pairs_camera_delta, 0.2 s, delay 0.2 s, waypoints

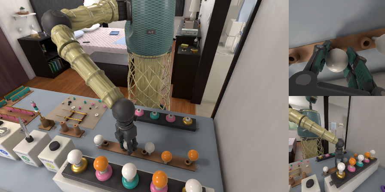R -75 236 690, 1 79 61, 72 41 -55, 41. Camera 656, -1 -79 -61

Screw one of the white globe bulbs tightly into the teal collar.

position x=+3 y=-21 z=-11 rotation rx=+0.1 ry=+0.2 rz=+0.1 grip=-4
